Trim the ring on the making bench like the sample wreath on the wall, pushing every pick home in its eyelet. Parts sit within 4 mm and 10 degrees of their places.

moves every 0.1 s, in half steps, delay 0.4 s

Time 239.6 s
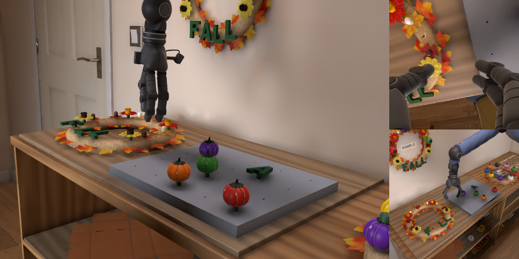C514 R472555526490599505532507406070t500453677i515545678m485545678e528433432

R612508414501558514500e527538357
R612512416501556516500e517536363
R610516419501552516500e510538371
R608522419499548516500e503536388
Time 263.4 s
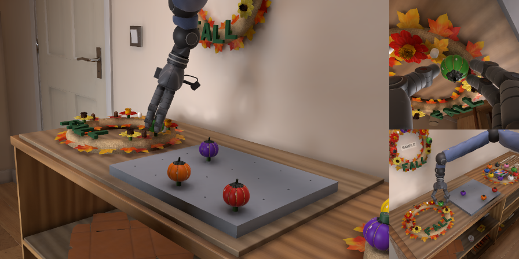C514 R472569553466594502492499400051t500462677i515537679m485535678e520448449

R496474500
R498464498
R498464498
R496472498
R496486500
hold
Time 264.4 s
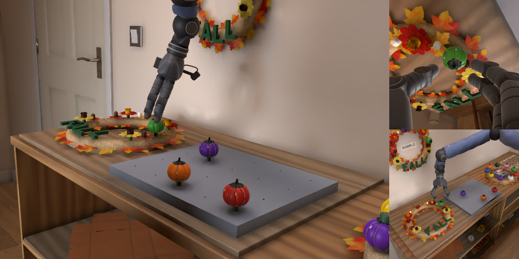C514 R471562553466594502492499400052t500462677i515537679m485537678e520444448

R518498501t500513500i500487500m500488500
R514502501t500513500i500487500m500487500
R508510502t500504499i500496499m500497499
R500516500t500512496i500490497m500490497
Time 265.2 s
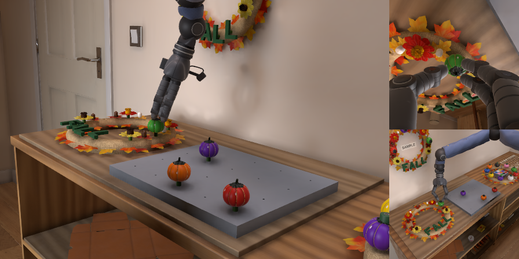C514 R476563554466594502492499400020t500479677i515521679m485521678e520445448

Rt500512495i500488496m500488497
Rt500506498i500492498m500492499
Rt500502499i500495499m500495499
R496518500t500498501i500498500m500498501
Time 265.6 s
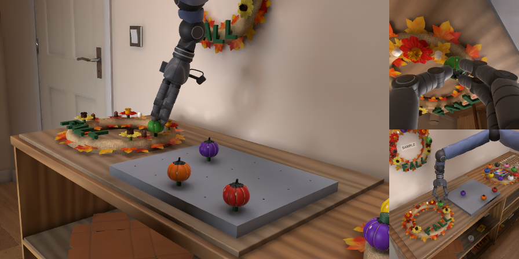C514 R475565554466594502492499400008t500487674i515517677m485518676e520446449

R496516500i500499500
R496506500t500492502i500504501m500503501e498500502
R498494500t500482502i500514501m500513502
R498480500t500477501i500519501m500519501
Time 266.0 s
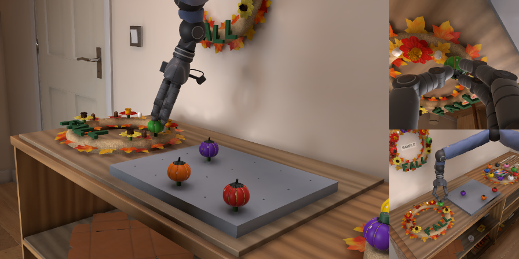C514 R476565554466594501492498400008t500487674i515517677m485518677e520446449

R498466496t500481501i500517501m500517501
R501456486500504500500i500510500
R511456473500510500500t500496500
R530460452500516498500
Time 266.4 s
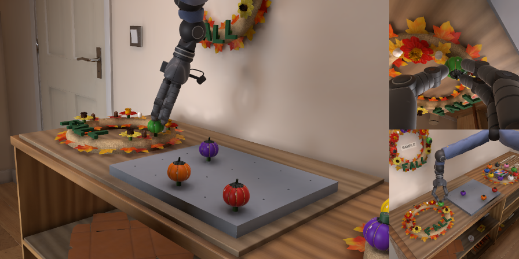C514 R476565554466594501492498400027t500475676i515524678m485525678e520445450

R547466430500520498500i500501500
R558476413500526500500
R565486401500532500500e558508377
R567496397500534500500e554510369
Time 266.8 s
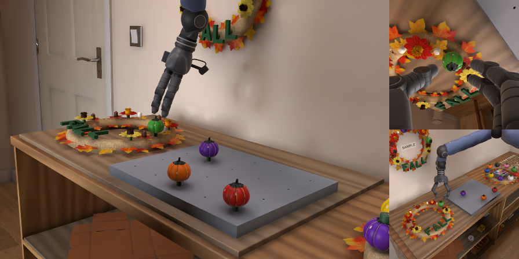C514 R478557550467594503487499401054t500461677i515537678m485538678e523441445

R567504397502534500500e546516368
R563514403502532500500
R560522411500530502500
R550532425500524502500
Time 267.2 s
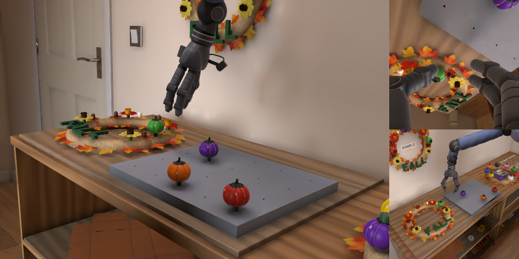C514 R492552532469595510466499406055t500461677i515538678m485538678e534440421

R535536444500516502500
R520536465500512500500
R509532482500508500500
R500518494
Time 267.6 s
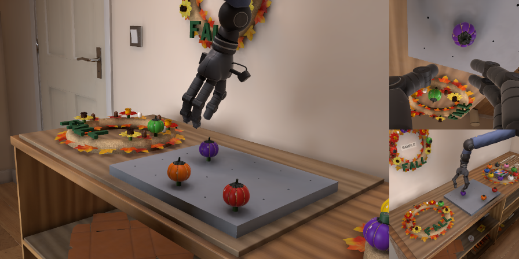C514 R506556512472594519445500416055t500461677i515538678m485538678e543445394

R498504498
hold
R498496498
hold
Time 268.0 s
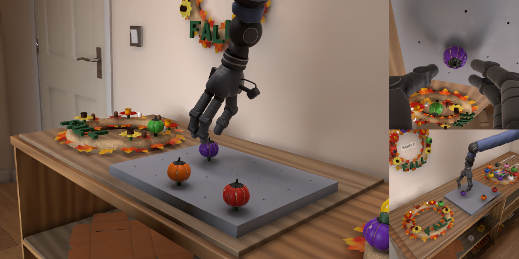C514 R510564505473594521439500421055t500461677i515538678m485538678e544450383

hold
R496496500
R496496502
hold
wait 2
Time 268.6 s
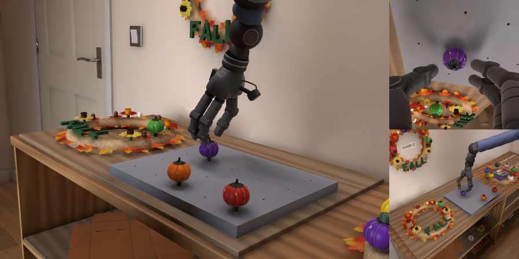C514 R510564505473594521439500421055t500461677i515538678m485538678e545451383

R498510498e500500504
R500524498
R500532500
R498532500
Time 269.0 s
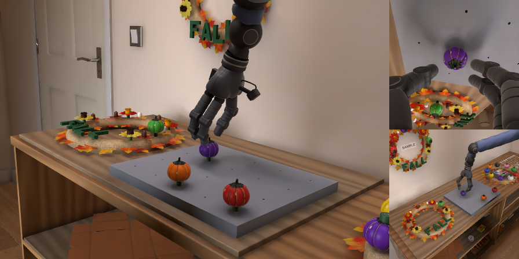C514 R510564506473594521439500421055t500461677i515538678m485538678e545451383

R498522500
R498512498
hold
hold
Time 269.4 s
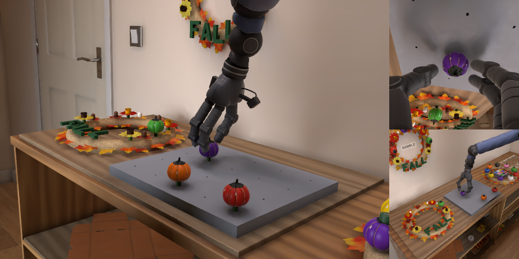C514 R510570506473594521439500421055t500461677i515538678m485538678e544451385

hold
Rt500505500i500495500m500495500
R498498500
Rt500505500i500495500m500495500
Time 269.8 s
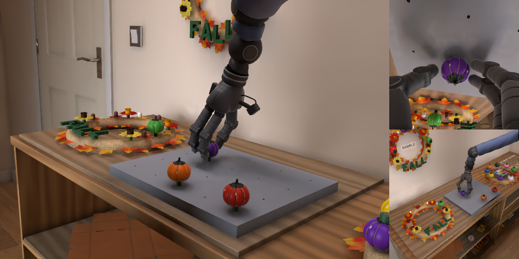C514 R511573506473594521439500421055t500461677i515538678m485538678e545453385

Rt500505500i500495500m500495500
Rt500501500i500499500m500499500
Rt500504499i500497499m500498499
Rt500505499i500497499m500497499
Rt500506498i500495499m500496499
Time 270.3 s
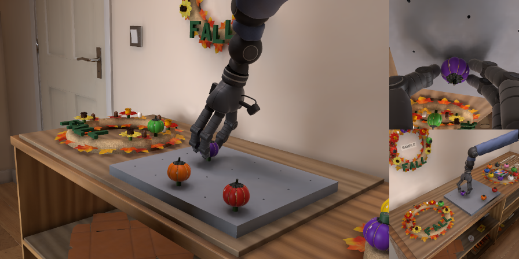C514 R511573506473594521439500421046t500465677i515533678m485533678e545453385

Rt500505499
hold
R496490500
R496480500
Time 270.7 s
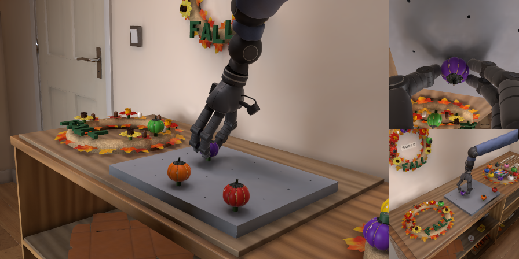C514 R511573506473594521439500421043t500467677i515532678m485532678e544453385

R496470498
R498460498
R494454506
R489450517
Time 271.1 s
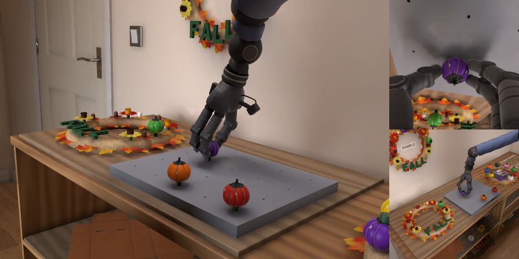C514 R511572506473594521439500421041t500468676i515531678m485531678e544453385

R478448541e494476538
R463446572e487474571
R451452599e481480599
R444462615500498500500e475484611
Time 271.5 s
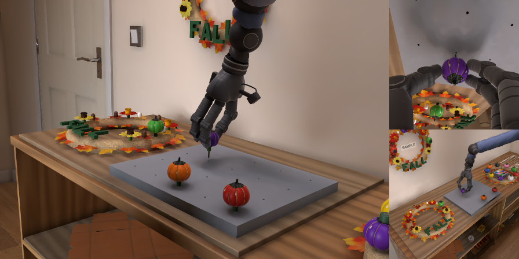C514 R510565506473594521439500421040t500468676i515531678m485531678e544451384

R440470619e466488622
R440476621500498498500e462492620
R440480621e454496622
R440486621t500504499i500496499m500497500e448500621
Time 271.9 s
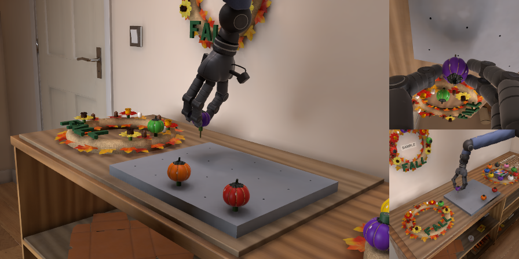C514 R504555520473594521439500421040t500468676i515531678m485530678e542445397

R440492623502498500500e442504619
R440496625
R440500621502498498500t500505499
R440502621
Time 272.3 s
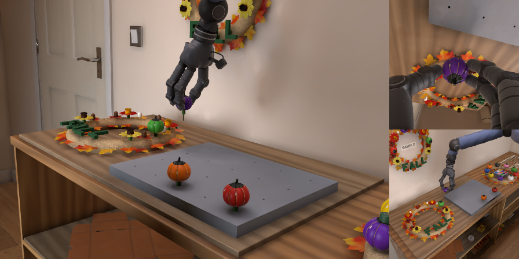C514 R492550546472594520440499420039t500468676i515531678m485530678e534442424

R438506621
R442512619
R447520607502498498500
R456524590
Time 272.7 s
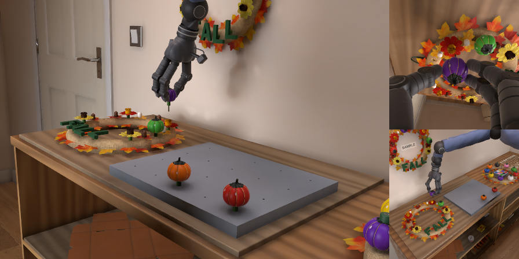C514 R479550573472594519442499419039t500469676i515530678m485530678e519443450

R469528566504500498500
R480530541
R491524518
hold
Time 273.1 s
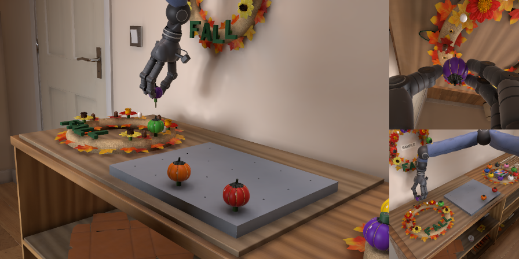C514 R467553598472594518443498418038t500469676i515530678m485530678e498447474

R500500498
R498498498
hold
hold
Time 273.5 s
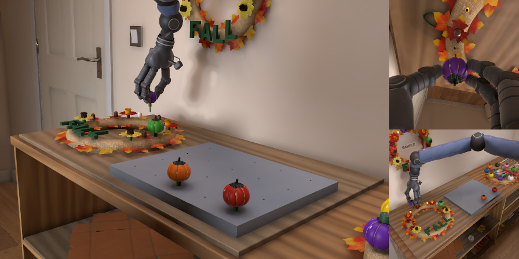C514 R462560609472594519443500418038t500469676i515531678m485530678e488452483

R498498498
R498500496
hold
hold
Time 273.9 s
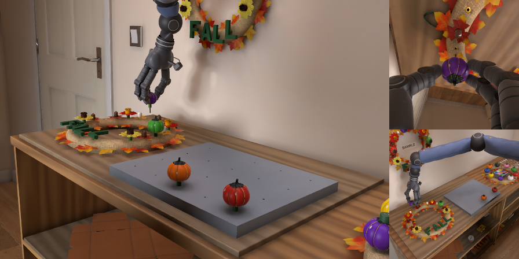C514 R462560609472594520443500418041t500468677i515532678m485531678e488452483

R498496498
hold
R498498498
R500508496502500502500e502508502
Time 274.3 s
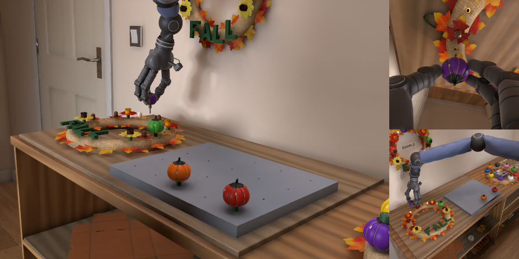C514 R462560609472594520443500418041t500467677i515532678m485531678e488452483

R504518494506500502500
R504518494
R498512498
R492508502
R492508502
R496508500
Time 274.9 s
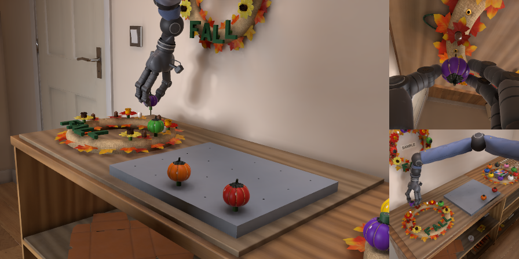C514 R463563608472593521443501418041t500467677i515532678m485531678e490453481

R498508498
R498506498
hold
hold
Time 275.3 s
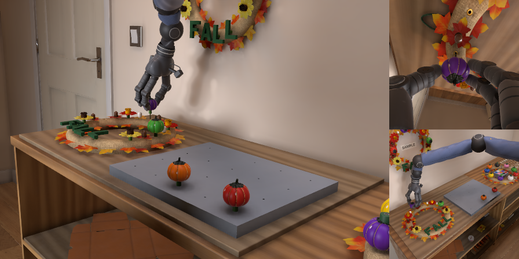C514 R462566609471593522443502418041t500467677i515532678m485531678e490455481

hold
hold
R498504498
R498510498i500494499m500495498
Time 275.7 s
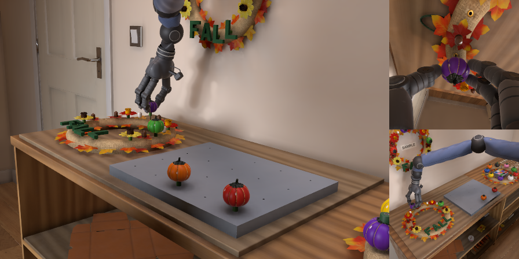C514 R462567609471593522442502418041t500467677i515532678m485531678e490456481

R496508498
hold
R496498498
hold
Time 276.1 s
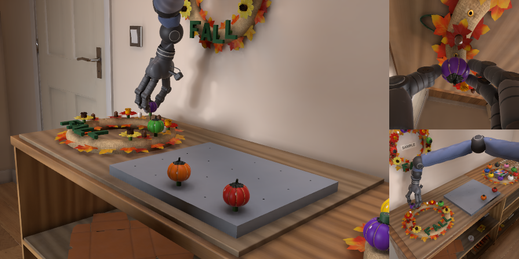C514 R462568609471593522442502418041t500467677i515532678m485531678e490456481

Rt500505499i500496500m500497500
Rt500502500i500499500m500499500
Rt500499500i500501500m500501500
Rt500498500i500502500m500502500
Rt500497500i500503500m500503500
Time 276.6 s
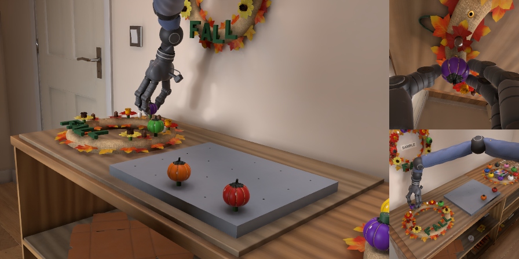C514 R462569609472593522442502418041t500467677i515532678m485531678e490457482

Rt500496500i500504500m500504500
hold
hold
hold
